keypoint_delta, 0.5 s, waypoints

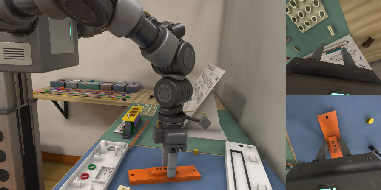R 78 308 480, 0 100 0, 16 0 -99, 38. L 180 195 1083, 0 100 0, 78 0 62, 55. Camera 337, 1 23 97, 100 -3 0

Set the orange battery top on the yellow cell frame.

R501493500502500479496500520 L500500500
